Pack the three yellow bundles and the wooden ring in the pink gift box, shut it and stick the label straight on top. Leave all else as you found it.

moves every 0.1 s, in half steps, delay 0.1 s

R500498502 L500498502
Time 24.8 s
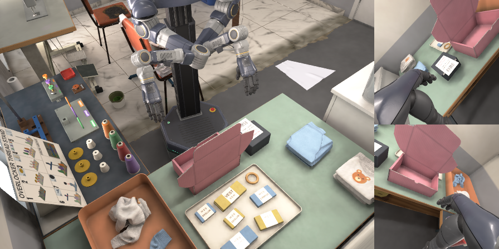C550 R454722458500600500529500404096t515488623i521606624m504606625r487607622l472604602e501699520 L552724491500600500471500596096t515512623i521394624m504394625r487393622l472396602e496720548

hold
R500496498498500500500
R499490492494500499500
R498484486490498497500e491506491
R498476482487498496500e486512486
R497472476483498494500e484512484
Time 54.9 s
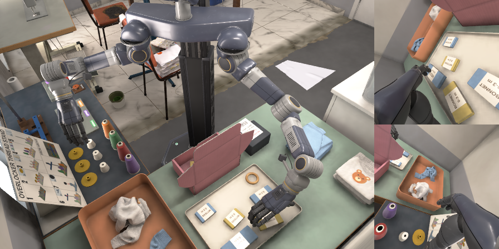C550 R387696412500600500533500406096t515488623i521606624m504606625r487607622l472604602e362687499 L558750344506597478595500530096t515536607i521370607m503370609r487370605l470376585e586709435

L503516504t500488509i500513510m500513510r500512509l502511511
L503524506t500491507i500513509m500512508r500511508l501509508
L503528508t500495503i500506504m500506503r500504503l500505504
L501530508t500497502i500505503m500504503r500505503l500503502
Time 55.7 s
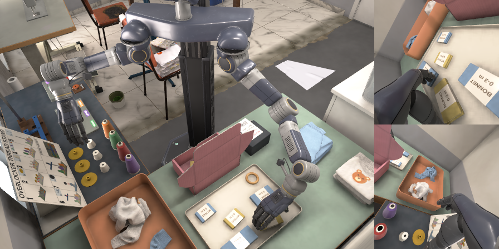C550 R387696412500600500533500406096t515488623i521606624m504606625r487607622l472604602e362687499 L559760345506597479595500531096t515519620i521390622m504389623r487388619l472394601e584714437

L500520502t500498501i500498499m500499500
L500518502
L500512502
hold
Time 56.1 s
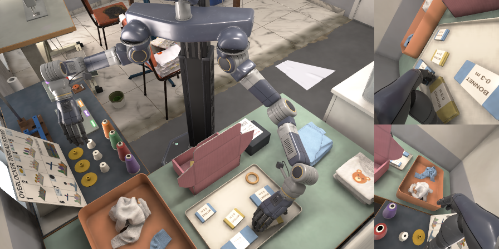C550 R387696412500600500533500406096t515488623i521606624m504606625r487607622l472604602e362687499 L559764345506597479595500531096t515518620i521389621m504388623r487388619l472394601e583716437

hold
hold
Lt500495503i500503503m500506503r500505503l500505503
hold
Lt500494503i500505503m500506502r500505502l500505503
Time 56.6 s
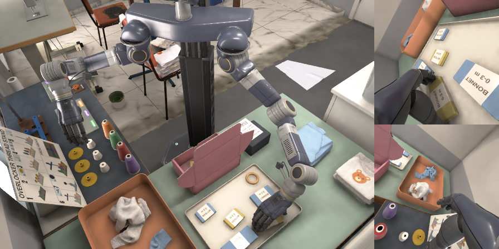C550 R387696412500600500533500406096t515488623i521606624m504606625r487607622l472604602e362687499 L559765345506597478595500531096t515515622i521390622m504391624r487391620l473398603e583716437

Lt500494502i500506502m500505500r500506500l500505502
Li500505502m500505500r500505500l500504502
Lm500505500r500505500
Li500499500m500502500r500504500l499498499
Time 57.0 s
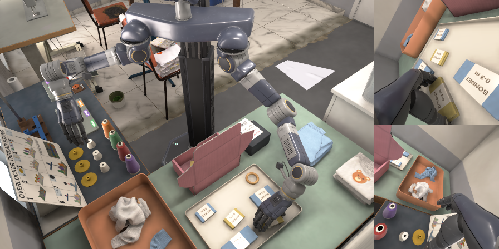C550 R387696412500600500533500406096t515488623i521606624m504606625r487607622l472604602e362687499 L559765345506597478595500531096t515510624i521396625m504397625r488397621l473403606e583716437

Lt500493502i500502501m500503501
Lt500489503i500505502
Lt500488503m500504501
Lt500488503i500506502m500506500r500502500l500498499
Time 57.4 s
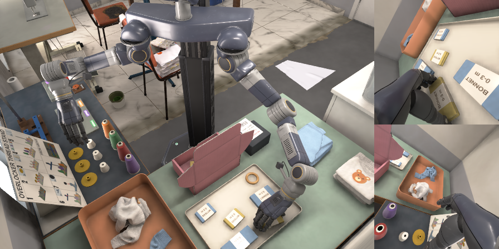C550 R387696412500600500533500406096t515488623i521606624m504606625r487607622l472604602e362687499 L559764345507597478595500531096t515509624i521396625m504397626r488401621l473404607e583716437

hold
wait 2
L500476502
L498448502e516478496
L491418509
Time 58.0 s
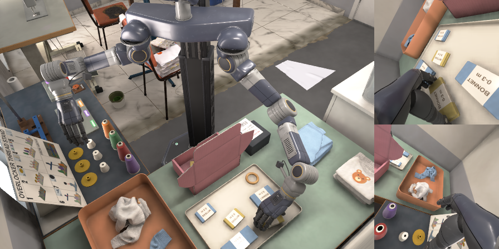C550 R387696412500600500533500406096t515488623i521606624m504606625r487607622l472604602e362687499 L559761345507597478595500531096t515509624i521397625m504398625r488403621l473405607e583715437

L482400520500502500500
L475392527
L472394530e522468501
L468396532500502500500e520464497
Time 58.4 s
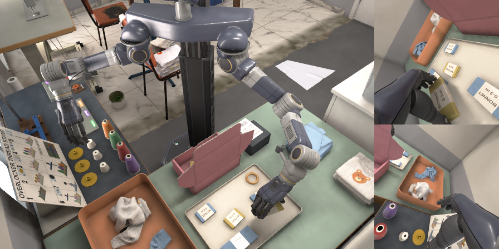C550 R387696412500600500533500406096t515488623i521606624m504606625r487607622l472604602e362687499 L555740349507597478595500530096t515509624i521397625m504398625r488403621l473405607e588710438

L468398532e515462494
L466398535500502502500e513462490
L464400537e510458487
L459402540e506458485
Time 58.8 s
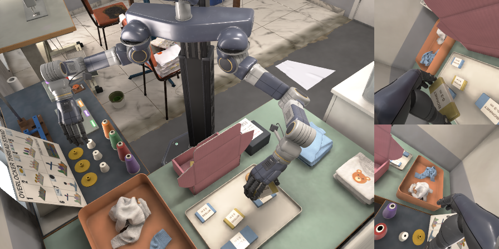C550 R387696412500600500533500406096t515488623i521606624m504606625r487607622l472604602e362687499 L548718356506597478596501529096t515509624i521397625m504398625r488403621l473404607e592702437

L453406542e504456483
L448412547500498500500e504456485
L444416550500494498500
L441420554502494498500
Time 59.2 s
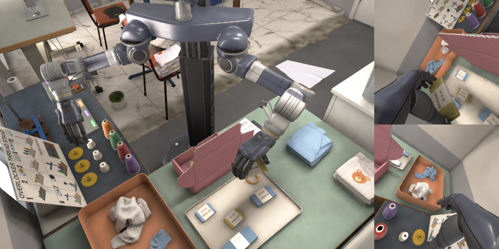C550 R387696412500600500533500406096t515488623i521606624m504606625r487607622l472604602e362687499 L537698366507597478595500530096t515509624i521397625m504398625r488403621l473404607e594692435

L437426557502494500500
L433436559500492500500
L428446564500490498500e487448477
L422460569502488498500e483446476
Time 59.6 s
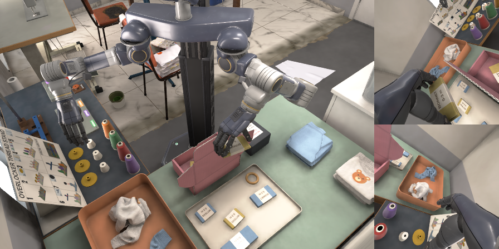C550 R387696412500600500533500406096t515488623i521606624m504606625r487607622l472604602e362687499 L523683378509597478594499535096t515509624i521397625m504398625r488403621l473404607e593682430

L419476573502488498500e474448473
L419496575502486498500e472456473
L421516575502484498500e468462472
L430540570502484498500e470476474
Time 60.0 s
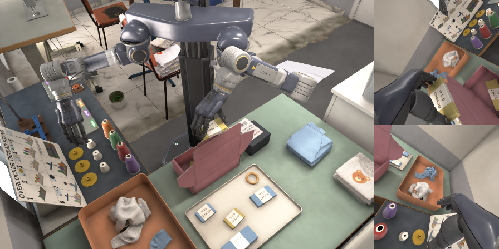C550 R387696412500600500533500406096t515488623i521606624m504606625r487607622l472604602e362687499 L506680394514597480590496544096t515509624i521397625m504398625r488403621l473404606e588671425

L440562562500486498500e468490474
L456582552500488500500e475508481
L471594544500490502500e489522489
L490602532501490504500
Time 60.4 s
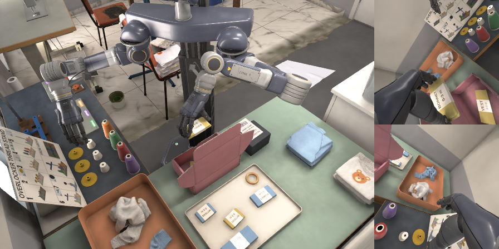C550 R387696412500600500533500406096t515488623i521606624m504606625r487607622l472604602e362687499 L494695406518597482585495553096t515509624i521397625m504398625r488403621l473404606e581668420

L503606522
L518608514499498504500e530570528
L527608507499500504500e546574546
L533604502499502504500e552574562
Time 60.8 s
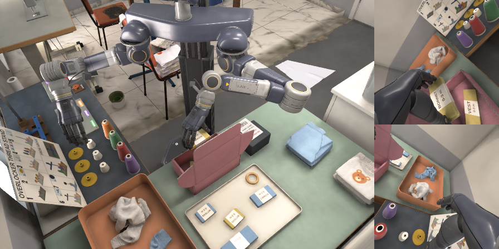C550 R387696412500600500533500406096t515488623i521606624m504606625r487607622l472604602e362687499 L495718410516597482583497556096t515509624i521397625m504398625r488403621l473404606e584679422

L534598500499502504500e552570572
L530580498499500504500e539554566
L520558499e526534547
L510530501e513516523
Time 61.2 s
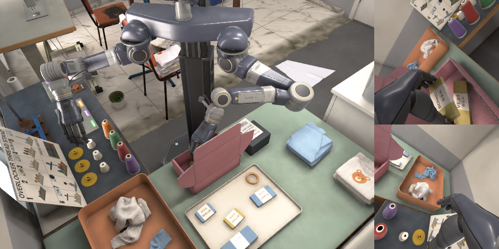C550 R387696412500600500533500406096t515488623i521606624m504606625r487607622l472604602e362687499 L501738410513597482583500556096t515509624i521397625m504398625r488403621l473404606e594694436

L504508499
L502500500500500500500
hold
hold
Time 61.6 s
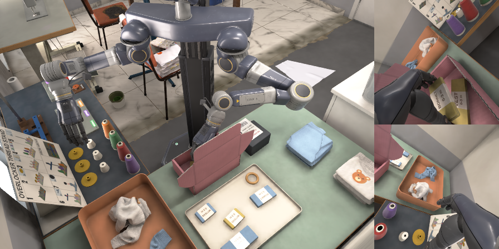C550 R387696412500600500533500406096t515488623i521606624m504606625r487607622l472604602e362687499 L502740409513597481583500556096t515509624i521397625m504398625r488403621l473404606e596696439

hold
hold
L500516502
L502536502
L502556502
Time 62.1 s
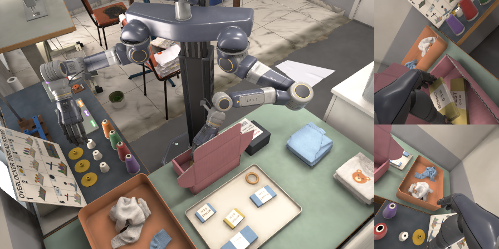C550 R387696412500600500533500406096t515488623i521606624m504606625r487607622l472604602e362687499 L502743410513597482583500556096t515509624i521397625m504398625r488403621l473404606e596697439

L503566504
L503558504498502500500
L502544502
L500534502
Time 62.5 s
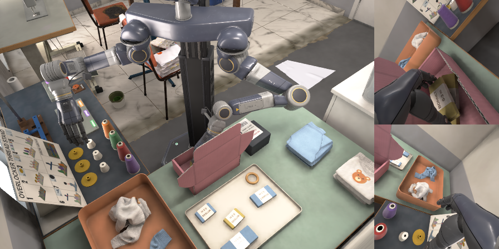C550 R387696412500600500533500406096t515488623i521606624m504606625r487607622l472604602e362687499 L502755410513597481584500555096t515509624i521397625m504398625r488403621l473404606e596704444

L500526500
L500514502
Li499504501
hold
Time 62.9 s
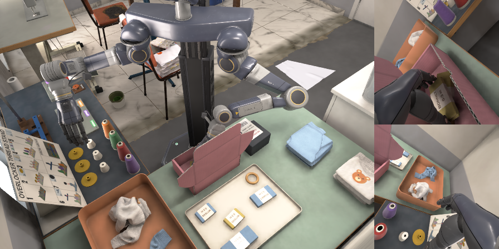C550 R387696412500600500533500406096t515488623i521606624m504606625r487607622l472604602e362687499 L502760410513597481584500555096t515509624i521397625m504398625r488403621l473404606e596707446

hold
hold
hold
L502502502
hold
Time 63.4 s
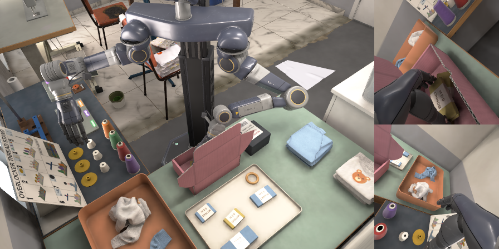C550 R387696412500600500533500406096t515488623i521606624m504606625r487607622l472604602e362687499 L502760410512597481584500555096t515509624i520397625m504398625r488403621l473404606e596707446

hold
Lt500491502i501503501m500504500
Lt500497501i500501500m500501500l500499500
Lt500501500i500499500m500499500r500499500
Lt500502499i500498499m500498500r500497500l500498499
Lt500502499i500496498m500496500r500496500l500497499
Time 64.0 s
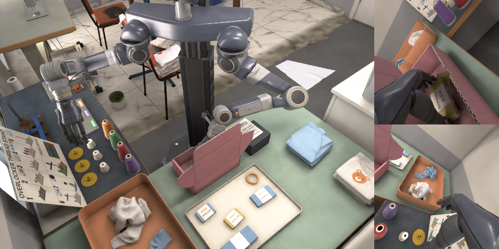C550 R387696412500600500533500406096t515488623i521606624m504606625r487607622l472604602e362687499 L502760410512597481584500555096t515511623i520397625m504398625r488403621l473403606e596707447

Lt500503499i500495498m500496500r500496500l500497498
Li500494497
Li500494497
L500496500i500496498
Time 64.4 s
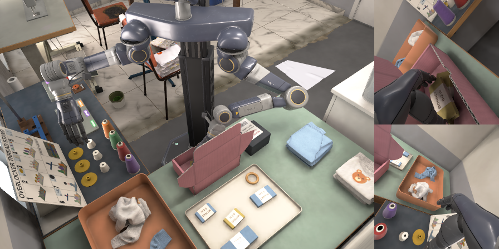C550 R387696412500600500533500406096t515488623i521606624m504606625r487607622l472604602e362687499 L502760410512597481584500555096t515514622i520394624m504393625r488398621l473403606e596707447

L500476500i500497499
L500448502i501498499m500499499r500494499l499493497
L500420502r500493499e504456469
L498400500i501500500e501442458
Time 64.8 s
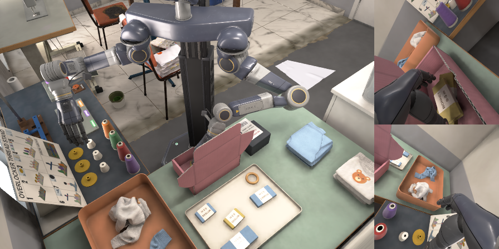C550 R387696412500600500533500406096t515488623i521606624m504606625r487607622l472604602e362687499 L502755410512597481584500555096t515514622i520392623m504393625r488396621l473402605e596705445

L494392497500502502500l499496498
L489392495500506502500l499496498
L485392494500508502500l499496498
L483392492501510504500e485434466
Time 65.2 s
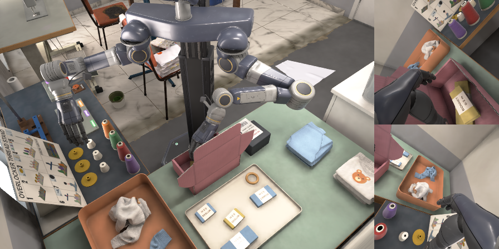C550 R387696412500600500533500406096t515488623i521606624m504606625r487607622l472604602e362687499 L501733409511597480585501553096t515514622i521392623m504392624r487391620l472396602e596692437

L485392490501510504500l500499499e486436472
L488392487501510504500e487444477
L499394480502508502500e490448483
Re500498500 L510396470506506501500l499497498e491452489
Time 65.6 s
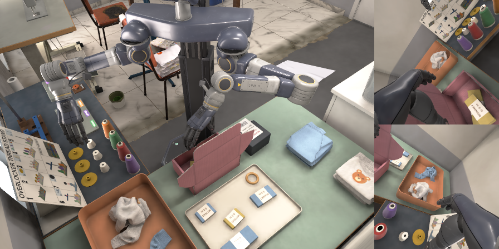C550 R387696412500600500533500406096t515488623i521606624m504606625r487607622l472604602e362688499 L497709406507598480588503547096t515514622i521392623m504392624r488391620l472396603e593678430

L523400461510506501500l499496498
L536410453512504498500
L551428441514500498500l500498499
L562448431516496498500
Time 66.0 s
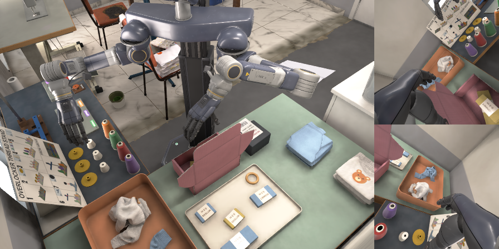C550 R387696412500600500533500406096t515488623i521606624m504606625r487607622l472604602e362687499 L500690399506599485590501543096t515514622i521392623m504392624r488391620l472395602e591670429

L567480425518494498500e500496500
L568510420516492498500e500502500
L563540423512490498500
L553562429508488499500
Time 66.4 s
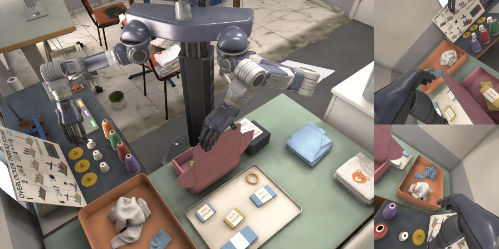C550 R387696412500600500533500406096t515488623i521606624m504606625r487607622l472604602e362687499 L515682382508600499588493546096t515514622i521392623m504392624r488391620l472394601e591668428

L544576436506488499500
L535584441504488501500e500542500
L526592448500488502500
L518596455498490502500
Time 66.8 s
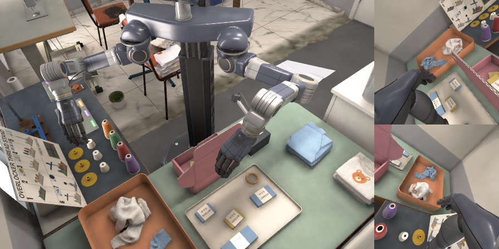C550 R387696412500600500533500406096t515488623i521606624m504606625r487607622l472604602e362687499 L524696369508600505585490552096t515514622i521392623m504392624r488391620l472394601e591677428

L509598462497492504500
L502602466495490505500e493556505
L500602468493490505500e493554509
L500602468493492505500e489554508
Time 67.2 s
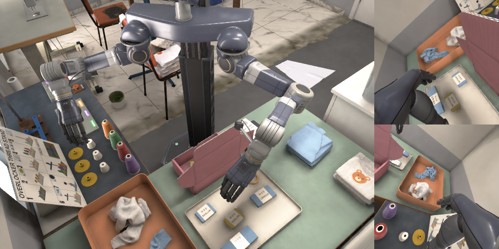C550 R387696412500600500533500406096t515488623i521606624m504606625r487607622l472604602e362687499 L527720358504600505580494559096t515514622i521392623m504392624r488391620l472394601e590689429

L500602468495492505500
L498596470494490503500
L499578476496492503500
L498554484496496503500
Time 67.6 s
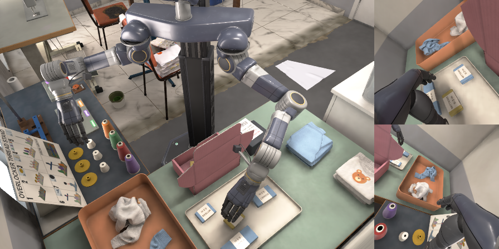C550 R387696412500600500533500406096t515488623i521606624m504606625r487607622l472604602e362687499 L527742350501600501576498565096t515514622i521392623m504392624r488391620l472394601e587701431

L499528494
hold
hold
hold
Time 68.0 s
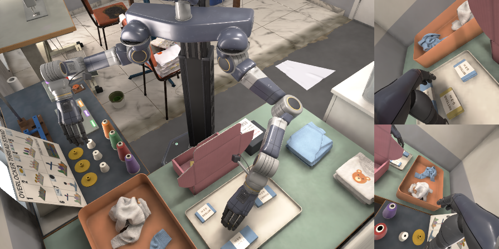C550 R387696412500600500533500406096t515488623i521606624m504606625r487607622l472604602e362687499 L526750348500600500575500566096t515514622i521392623m504392624r488391620l472394601e585706431

hold
hold
L500496500
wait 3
L501520504t500494502i500505502m500505501r500505501l500505503
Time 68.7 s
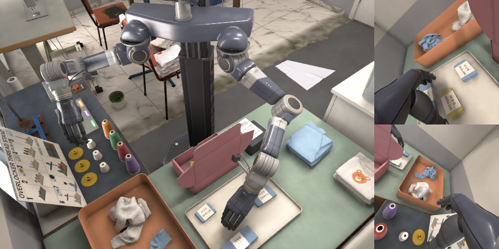C550 R387696412500600500533500406096t515488623i521606624m504606625r487607622l472604602e362687499 L526750348500600500575500566096t515514622i521392623m504392624r488391620l472394601e585705431

L501540504500498500500e495514505
L500550502e493516505
L502548502t500495501i500505501m500505500r500506500l500503502
L500544502i500502500m500502500r500505500
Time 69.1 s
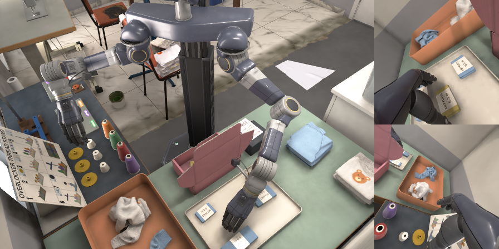C550 R387696412500600500533500406096t515488623i521606624m504606625r487607622l472604602e362687499 L526758348500600500574500567096t515509624i521397625m504397625r488396621l472399604e584708432

L500536502i500501500m500503500r500503500
L500520502t500498500i500501500
Lt500493501i500504501m500503500
Lt500499500i500501500m500501500
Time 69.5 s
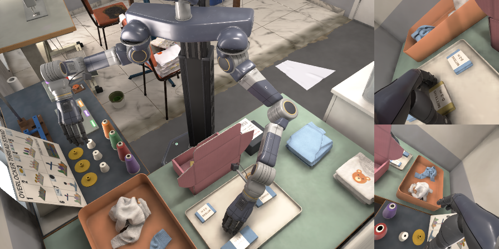C550 R387696412500600500533500406096t515488623i521606624m504606625r487607622l472604602e362687499 L526765348500600500575500567088t515504625i521401626m504401625r488400621l472402606e582712433

Lt500502499
Lt500500499i500501499m500504500r500505500l500504502
Lt500497500i500503500m500505500r500506500
Lt500495500i500504500m500505500r500506500l500504502
